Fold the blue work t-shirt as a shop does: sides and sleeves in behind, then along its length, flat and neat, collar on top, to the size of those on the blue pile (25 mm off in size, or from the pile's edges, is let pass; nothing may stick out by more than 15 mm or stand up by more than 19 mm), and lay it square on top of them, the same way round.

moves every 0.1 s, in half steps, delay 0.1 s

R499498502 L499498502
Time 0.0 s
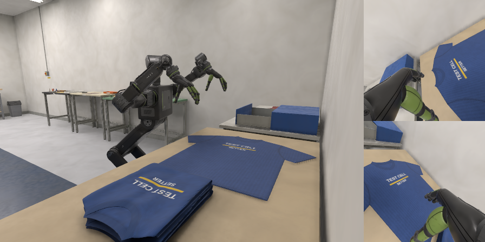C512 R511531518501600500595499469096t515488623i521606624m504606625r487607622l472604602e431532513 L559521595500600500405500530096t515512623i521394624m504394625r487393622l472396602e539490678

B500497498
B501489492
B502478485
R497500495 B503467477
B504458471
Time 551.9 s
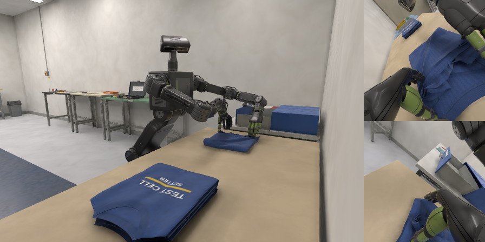C512 R575590601500600500553500585096t515488623i521604625m504606625r487607621l472605602e528545513 L620591580500600499553501585090t515505625i521401625m504401625r487401622l473404606e595534661

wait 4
R498498500
hold
R498498500
hold
hold
hold
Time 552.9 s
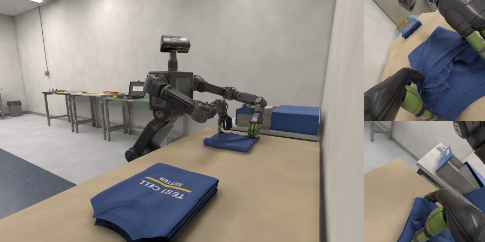C512 R575592601500600500553500585096t515488623i521604625m504606625r487607621l472605602e528546513 L620592580500600499553501585090t515505625i521401625m504401625r487401622l473404606e595534661

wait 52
R501500504 L499500502499500502500
R504502509 L501504506
R503504512498500500500 L504506509
R502506510 L502504508498500500500
R504506509498500500500 L501504506
R502506510498500500500 L501504506498500500500
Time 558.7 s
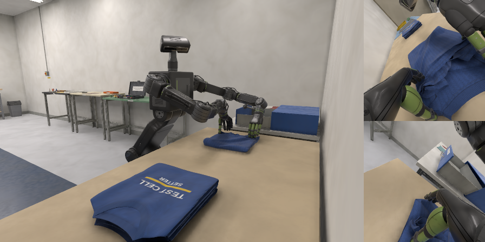C512 R577593604499600499553501585096t515488623i521604625m504606625r487607621l472605602e529546516 L621594582498600497553503585090t515505625i521401625m504401625r487401622l473404606e594535662

R502506510496500501500 L501504506496500501500
R504506507496500501500 L502506508497500503500
R504506507496500501500 L501506506497500503500
R501508506497500503500 L500508502
R499510502 L498510500498500500500
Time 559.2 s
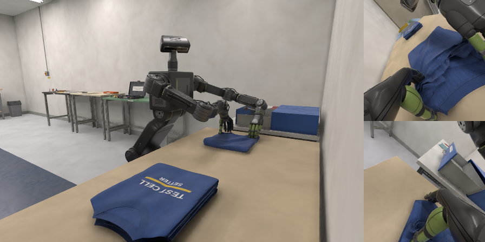C512 R578595606498600496553505585096t515487623i521604625m504606625r487607621l472605602e531546520 L622596584496600494553507585090t515505625i521401625m504401625r487401622l473404606e593536662

R498510500498500500500 L496508499496500501500
R498506500 L498504500
Rt501501500 L498500500500500500500
hold
Rt501502501
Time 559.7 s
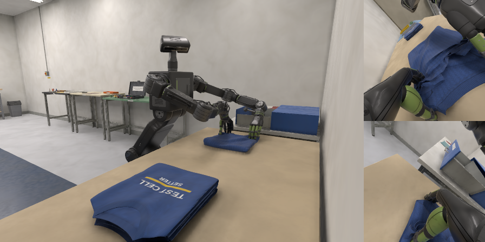C512 R578597606496600494553507585096t515487622i521604625m504606625r487607621l472605602e531546521 L622598584496600492553509585090t515505625i521400625m504400625r487400622l473404606e593538662

hold
Rt500503501 Li500501501
hold
hold
hold
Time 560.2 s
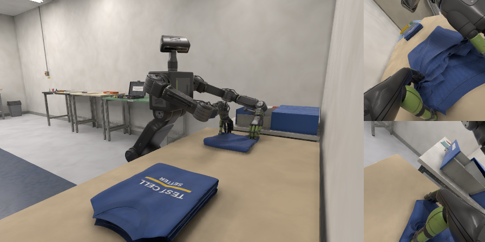C512 R578597606496600494553507585096t515487623i521604625m504606625r487607621l472605602e531546521 L622598584495600492553509585090t515505625i521401626m504400625r487400622l473404606e593538662

hold
Rt501503500
Lm500501501
Rt501504500m501501500
Rt500504501 Li500501499
Rt500504501 Lt500499500i500499500r500505500l499500500
L498500500t500494501i500502501m500501500
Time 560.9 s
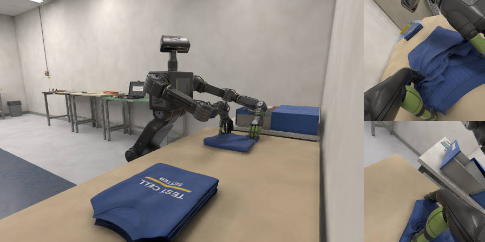C512 R578597606496600494553507585096t516489622i521604625m504607625r487607621l472605602e531546521 L622598584495600492553509585089t515505625i521401625m504401626r487401622l473404607e593538662

Lt500490501i500505501m500503499
Lm500503500
Rm499500500 Lt500495501i500503500r500501500l500499499
Lt500499500m500502500r500502500l499500500
Lt500501500i500501500m500501500l500499500
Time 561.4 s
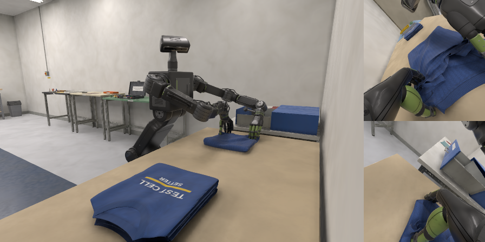C512 R578597606496600494553507585096t515490623i521604625m504607625r487607621l472605602e531546521 L622597584496600492553509585079t515497626i521404626m504403625r487406622l473408608e593538662

Lt500503499i500500499
Lt500504499
Rm500499500 Lr500501500
Lm500501500r500502500l500501500
hold
hold
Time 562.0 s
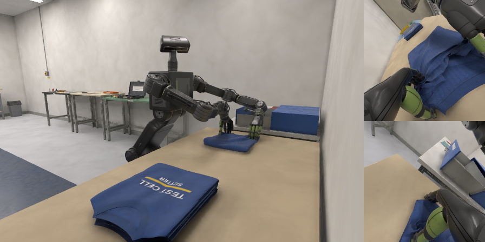C512 R578597606496600494553507585096t515490623i521604625m504606625r487607621l472605602e531546521 L622598584495600492553509584083t515501625i521403625m504403625r487408622l473407608e593538662

hold
Rt500502500
hold
Rt500502501
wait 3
Rt500502500
Lt500501500
hold
hold
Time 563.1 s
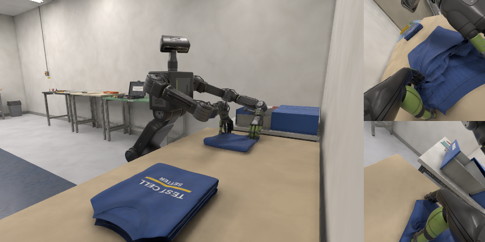C512 R578597606496600494553507585096t515490623i521604625m504606626r487607621l472605602e531546521 L622598584495600492553509584084t515502625i521403625m504403625r487408622l473407608e593538662

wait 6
Rm500500501
hold
hold
hold
hold
Rm500501500
hold
Rm500501499
hold
hold
hold
hold
Rt501502501m501500500
hold
hold
Rt500502500
hold
Rm499500500
Rm499499500
Rt500502501
hold
hold
hold
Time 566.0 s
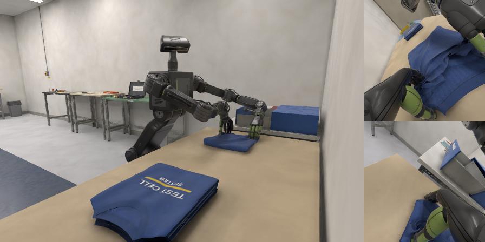C512 R578597606496600494553507585096t515491623i521604625m504606625r487607621l472605602e531546521 L622598584495600492553509584084t515502625i521403625m504403625r487408622l473407608e593538662

Rt501502500
hold
R498500499t500511502i500495500m500494500r500494500l500497502 L498500499t500493500i500504501m500503500
R495502495502500500500 L497500497502500500500t501482501i500510502m500506500
R494504493t499511501m500494500r500495500e498500490 L495502495t501470499i500516502m500509500
R494502493m500494501r500494500l501497502e500498492 L495502495t502468496i499518500m500511499r500502500l500502501
R494502493m500494500r500494500l501496502 L495502495500500500500t502474494i499518498m500512499r500506500l500505502e503496497
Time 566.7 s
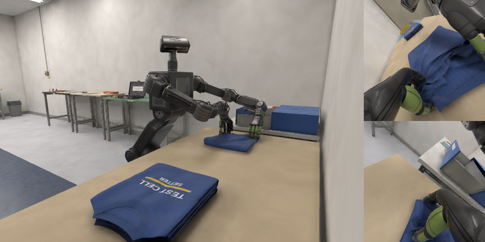C512 R577597605496600494553507585084t515498624i521596627m504599625r488600621l472601604e531546520 L621597583495600492553509584047t516475624i521414627m504412625r487409622l473408608e593538661

R494502493t500507500i500506498m500495500r500494500 L495502497t502479492i500522496m500516498r500514500l500513501
R494502493500500500500t500507501i500508498m500495500r500494500l500498501 L497502497500500500500t501485494i500521496m500516499r500516500l500516501
R494502493t500507501m500495500r500494500l500497501 L495502497t500488496i500518497m500515499r500515500l500515500
R494502493498500500500t501507500m500495500r500494500l500497501 L495502495500500500500t500491497i500514497m500511499r500511500l500510500
R494502493t501506500m500495500r500495500 L495502495t501491497i500514497m500509499r500509500l500508500
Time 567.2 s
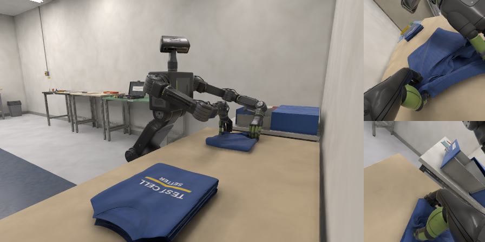C512 R577597604496600493553508584078t515504624i521603625m504591625r488590621l473595607e531545519 L620597581495599491553510584008t517456618i521433624m504432623r487429622l473428610e594537661

R494502493t500505500m500495500r500494500l500492503 L495504495500500500500t501489496i500514496m500508499r500507500l500506500
R496502493500500500500t500506500m500495500r500495500l500488503 L495504495498500500500i499514497m500508499r500505500l500505500
R494502493498500500500t501506500m500495500r500495500 L495504495t501487495i499514496m500508498r500504500
R494502493m500495500r500495500 L493504496i499515496m500508498r500504499l500503500
R494502493498500500500t500506501m500495500r500495500l500497500 L492504494499500502500t501485494i500516495m500508498l500503500
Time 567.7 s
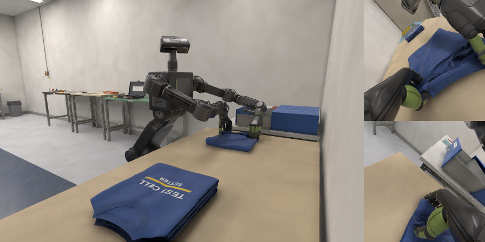C512 R576597603495600492553510584070t515509624i521604625m504585625r488582621l473583610e531545518 L620597580494599490553512584006t517456619i521435625m504436624r487437622l472436610e594538661

R494502491m500495500r500495500l500497500 L494504493r500503500
R494502491499500502500m500495500r500495500 L494504493499500502500m500509497l500502500
R494502491499500502500t501503500m500495500r500495500l500497499 L492504494498500500500t501484493i499517494r500502500
R494502493498500500500t501503500m500495500r500495500 L492504494496500501500r500502500l500501500
R494502493496500501500t501503500m500495500r500495500l500496500 L494504493
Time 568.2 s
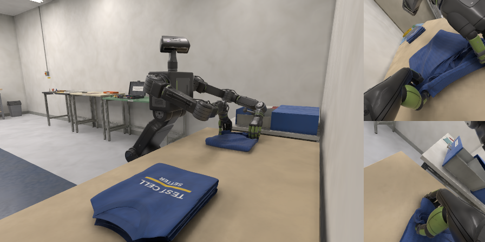C512 R575597601494599490553512584061t514515625i521604625m504578625r488575621l473579609e531545518 L619597579493599487552515584005t517456619i521435625m504437625r487440622l472439610e593539661

R494504491t501503500m500495500r500495500l500494500 L494504493497500503500m501509497l500501500
R494504491497500503500t501503500m500495500r500495500 L492504494497500503500
R494502491497500503500t500503500m500495500r500495500l500495500 L492504494495500503500i499518494
R494504491497500503500t500503500i500499500m500495500r500495500l500495500 L492504494495500503500
R494504491495500503500t501503500m500495500r500495500l500495500 L494504493493500504500r500502499
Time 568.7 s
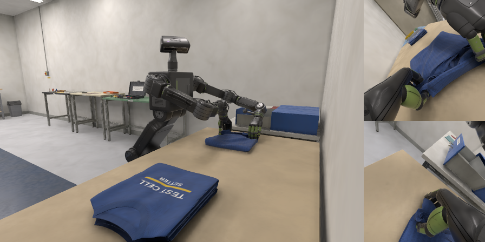C512 R574597600492599487552515584054t514519624i521606624m504571626r488568622l472570609e531544517 L618597577490598483552520583005t517456619i520435625m504437625r487440622l472440610e593540660

R494504491495500503500t501503500i500499500m500494500r500495500l500495500 L494504493493500506500
R493504489493500504500t501504500m500494500r500495500l500495500 L492504494493500506500t502483493
R493506489493500504500m500494500r500495500l500495500 L492502492
R491506490491500504500t501504500m500494499r500495500l500495500 L492500492
R491506490489500507500t500504500m500494499r500494500l500495500 L494500491m500510496l500501500
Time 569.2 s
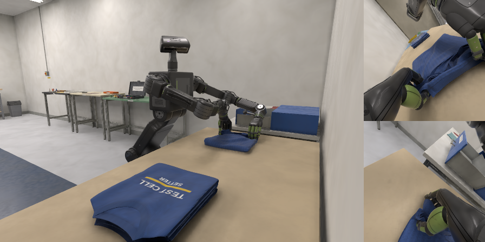C512 R573597599490598484552519584047t515522624i521606624m504563626r488561622l472563609e532543518 L617597576486597478551526582005t517455620i520435626m504437625r487441622l472440610e592542660

R493508489489500507500t500504500m500494500r500494500l500495500 L494500493i500519493
R493508487491500504500t500505500m500495500r500494500l500495500
R490508486t501505500i501498501m500494500r500494499l500495500
R490508486t501506500m500494500r500494499l500495500
R491508488t500506499m500494499r500494499l501495500 Lt501483492r501502500
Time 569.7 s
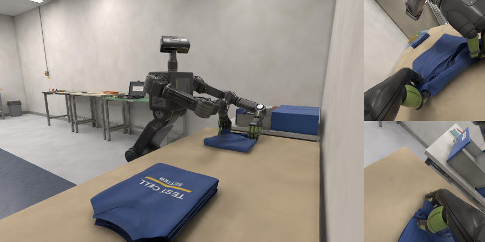C512 R572596597488597480551523583042t515526625i521610622m504556626r487553622l472555609e533541518 L616597575486597478551526582005t517455620i521435626m504437625r487441622l472441609e592542660

R491508490t500507499m500493499r500494500l501495500
Rt500502499m500493499l500496500
Rm500493499l500497500
R494508493495500503500t501514496i500488504m501495497r501523499l498517501
Rt503527492i500482506m501494495r501525499l501525500
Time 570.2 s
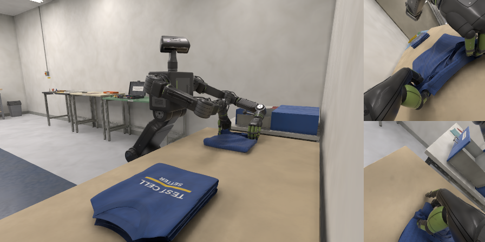C512 R572596597488597480551523583040t515526625i521611622m504551627r487553622l471553610e532541518 L616597575486597478551526582005t517455620i521435626m504437625r488441622l472441609e592542660

Rt504536486i500476507m501491494
Rm501489494
Ri499482504m501486493r500501500
Rt501520490i499486502r500499500
Rt500518491m502483492l500499500
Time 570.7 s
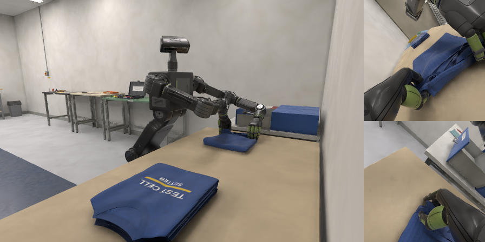C512 R572596597488597481551522583016t519545620i521596627m501557628r488573622l473574609e532541517 L616597575486597478551526582005t517455620i521435626m504437625r488441622l472441609e592542660

hold
R494512491493502504500t499516492r500498500
Ri500490501
Rl500499500
hold
Rm504483492
hold
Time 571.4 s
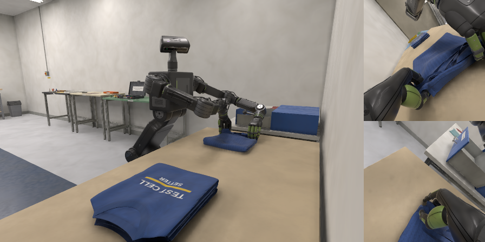C512 R572595597488597481551523583011t520547619i521589628m500556628r487571622l473573610e533541517 L616597575486597478551526582005t517455620i521435626m504437625r488441622l472441609e592542660

hold
hold
Rt499515492
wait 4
Rm505483492
Ri500494501
Rt498516492
Rt496516492
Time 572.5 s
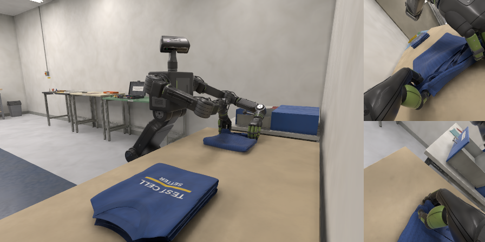C512 R572595597488597481551523583012t524546620i521589628m508557629r487571622l473573610e533541518 L616597575486597478551526582005t517455620i521435626m504437625r488441622l472441609e592542660

hold
R492514494
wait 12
R492510494501500498500
R492506494511500493500
R493502496515500492500 L497500497
R493500498513500493500
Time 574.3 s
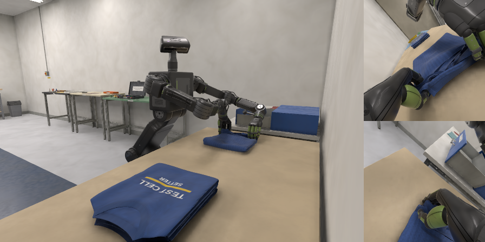C512 R572596596491599487552516584011t524546620i521586629m508557629r487571622l473573610e529544513 L616597575486597478551526582005t517455620i521435626m504437625r488441622l472441609e592542660

R494500500507500494500
hold
hold
hold
hold
hold
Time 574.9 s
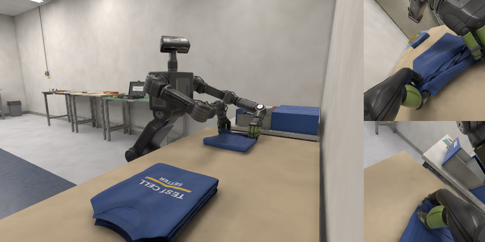C512 R572596596495599491552511585010t524546620i521586629m508557629r487571622l473573610e528545512 L616597575486597478551526582005t517455620i521435626m504437625r488441622l472441609e592542660

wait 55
Ri500506499
Ri500493500
Ri501486500
hold
Ri500486499
Ri499486499
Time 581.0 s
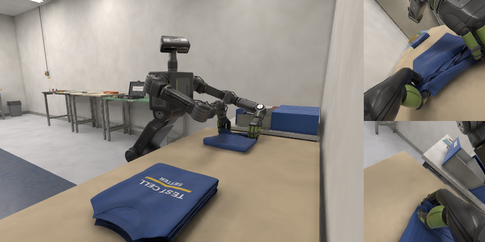C512 R572596596495599491552510585006t524546620i523576629m509557629r487571622l473573610e528545512 L616597575486597478551526582005t517455620i521435626m504437625r488441622l472441609e592542660

hold
Ri499488498
Ri498487498
Ri498487498
hold
Ri498488497
Ri498487497
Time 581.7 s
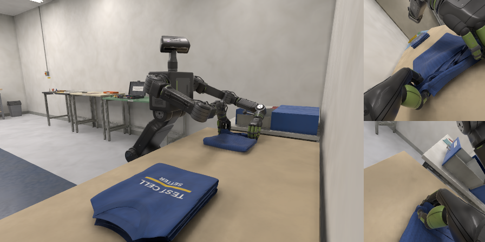C512 R572596596495599491552511584002t524545620i523567628m509557629r487571622l473573610e528545512 L616597575486597478551526582005t517455620i521435626m504437625r488441622l472441609e592542660

hold
Ri499489498
hold
hold
Ri499488497
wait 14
R498494499 L498496499
R497488497 L497488497501500498500
R495480497 L495480495503500497500
R495472497 L494472491503500497500i499520493
R493466496 L494464491505500497500
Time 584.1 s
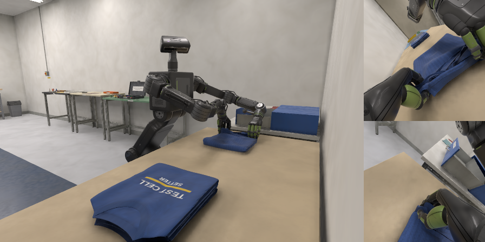C512 R572592596494599491552511584002t524545620i523567628m509557629r487571622l473573610e528543511 L616594574488597480551524583004t517455620i521435626m504437625r488441622l472441609e593540660

R492462494 L493460489507500496500
R494460493e506474490 L493458487505500497500m501510496l500501500
R494462493 L493458487505500495500r500502499
R492462492 L491460490505500497500e509474496
R491462490502500500500 L491460490505500497500
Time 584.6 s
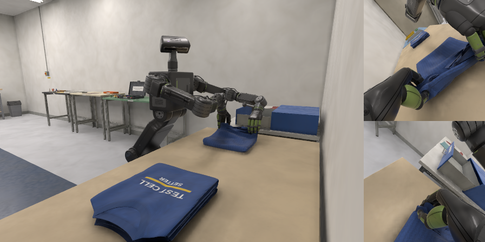C512 R570583594495599491553510584002t524545620i523567628m509557629r487571622l473573610e529537508 L614584571491599486552517584005t517456620i521435626m504437625r488442622l472441609e595534660

R491460490 L493458487503500497500m500510496
R491460490501500498500 L491460488503500497500
R491462490 L491462488503500497500
R491462490502500500500 L490462486503500497500t501482491
R490466492 L490464486
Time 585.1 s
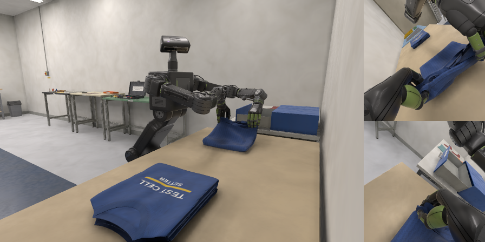C512 R569573592496600493553509585002t524545620i523567628m509557629r487571622l473573610e529534505 L613574569493599489553513584005t517456620i521435626m504437625r488442622l472441609e596530658

R492472492502500500500 L491470490502500500500
R492478492 L494478493504500499500
R495484495 L494484493
R496490499
L498494499500500498500
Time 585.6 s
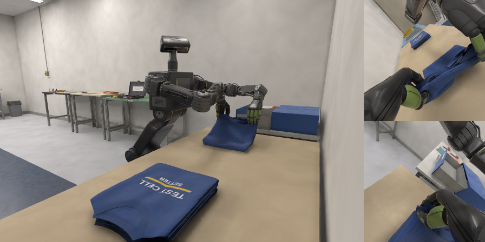C512 R567567590496600494552508585002t524545620i523567628m509557629r487571622l473573610e528531503 L611568566494599491553510584005t517456620i521435626m504437625r488442622l472441609e598527656

hold
R498498499
R498498499
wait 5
R498488500501500498500 L498488500
R498476500 L499478502
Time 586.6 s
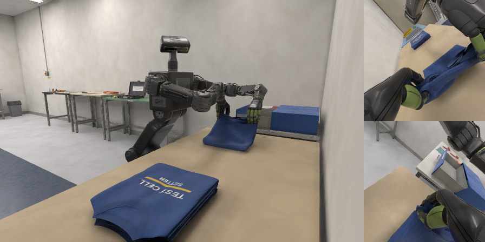C512 R567567590496600494552507585002t524545620i523567628m509557629r487571622l473573610e528530503 L612568566495599491553510584005t517456620i521435626m504437625r488442622l472441609e598527656

R499466502501502498500 L499466502501500498500
R499456504 L500456502503500497500
R501444504501500498500 L501444504503500497500e505470497
R501438504503500497500 L501438506504500499500e505464497
R501434506503500497500 L501434506506500499500e504468493
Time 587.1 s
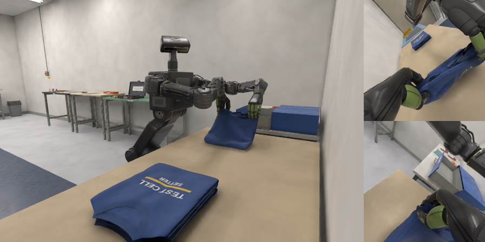C512 R568558591497600495553505585002t524545620i523567628m509557629r487571622l473573610e530526503 L612559567496600493553508584005t517456620i521435626m504437625r488442622l472441609e598522656

R502434508504500499500 L501434506505500497500
R502436508504500499500 L503434505
R502438508501500498500 L501436506503500497500
R504436507 L502436508
R502434508 L504434507
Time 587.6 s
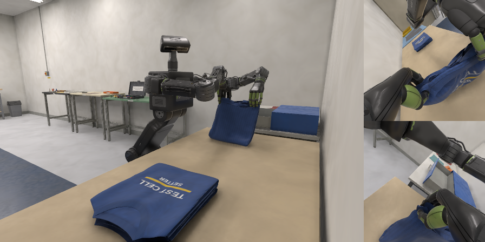C512 R569540593499600498553502585002t524545620i523567628m509557629r487571622l473573610e532517505 L613541569498600497553504585005t517456620i521435626m504437625r488442622l472441609e599514654

R504436507502500500500 L504434507502498500500
R504436509e505456513 L502436510504500499500e501464487
R502436510501500498500e500436510 L502436510503500497500e499462488
R502434510e494424508 L504436509e499466488
R502442508e492430510 L502442508
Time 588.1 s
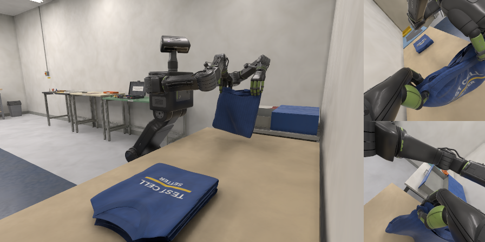C512 R571521596500600499553501585002t524545620i523567628m509557629r487571622l473573610e533499509 L615522573500600499553501585005t517456620i521435626m504437625r488442622l472441609e600504651

R504452507e489442507 L502452508502500500500
R503466505e491458506 L501464506
R501474504e493472506 L500474502
L498486500
R496494501
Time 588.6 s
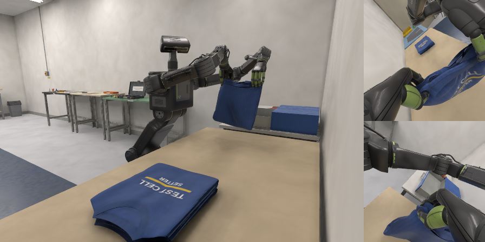C512 R572512598500600500553500585002t524545620i523567628m509557629r487571622l473573610e531489511 L617512574500600500553500585005t517456620i521435626m504437625r488442622l472441609e599499649

hold
hold
hold
hold
hold
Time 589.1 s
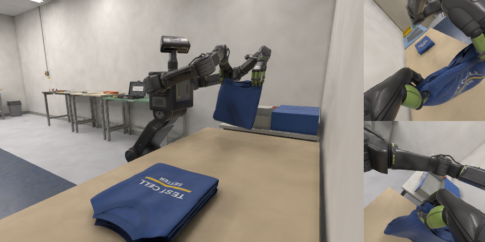C512 R572511598500600500553501585002t524545620i523567628m509557629r487571622l473573610e531489511 L616512574500600500553500585005t517456620i521435626m504437625r488442622l472441609e599499649

R495498497
hold
hold
hold
hold
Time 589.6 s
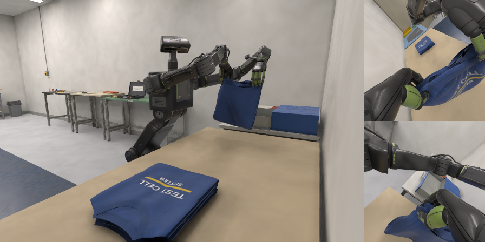C512 R572511598500600500553500585002t524545620i523567628m509557629r487571622l473573610e531489511 L616512574500600500553500585005t517456620i521435626m504437625r488442622l472441609e599499649

hold
hold
hold
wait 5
R496506501501502498500 L498502499
R496514501 L498510499501500498500
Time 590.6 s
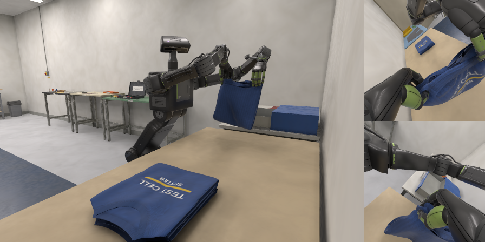C512 R572512598500600500553500585002t524545620i523567628m509557629r487571622l473573610e531489511 L616512574500600500553500585005t517456620i521435626m504437625r488442622l472441609e599500649

R498524499502500500500 L496518501
R495532497 L496524501502500500500
R496542499501500498500 L496530499502500500500
R496546499503500497500 L495534497503500497500
R496550499503500497500 L496536499
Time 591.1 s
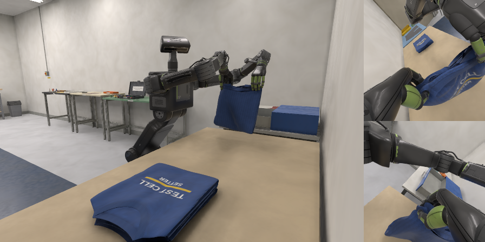C512 R572522598501600502553498585002t524545620i523567628m509557629r487571622l473573610e532496508 L616520574501600502553497585005t517456620i521435626m504437625r488442622l472441609e600503651

R496550499503500497500 L496536499501500498500
R496542499e500524490 L496530501501500498500
R494536500502500500500e498516490 L496526501
R496526499 L498518499502500500500
R496518499 L498512499
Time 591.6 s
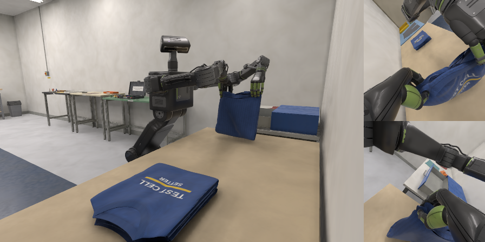C512 R572534598502600504553495585002t524545620i523567628m509557629r487571622l473573610e531502505 L616529575503600504553495585005t517456620i521435626m504438625r488442622l472441609e600507653

R496508499 L496504499
L496500499
hold
hold
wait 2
B500496500
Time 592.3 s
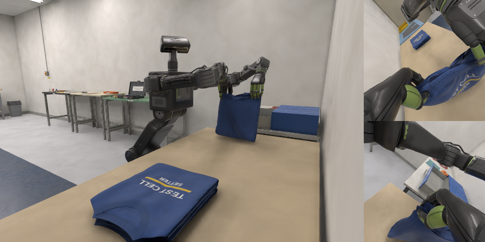C512 R572535598502600504553495585002t524545620i523567628m509557629r487571622l473573610e531503505 L616530574503600504553495585005t517456620i521435626m504438625r488442622l472441609e600508653

B500490500
R495496497501500498500 B501482500
B501475500
B501468500
B502461500
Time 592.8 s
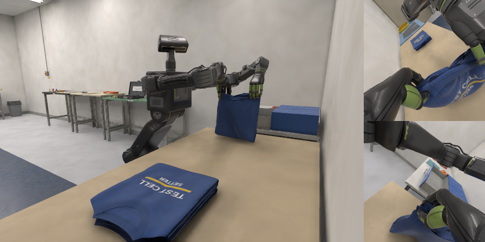C512 R568535590503600504553495585002t524545620i523567628m509557629r487571622l473573610e528503498 L612530567503600504553495585005t517456620i521435626m504438625r488442622l472441609e596507646

B502455500
B502450500
B502446500
B503441500
B503438501
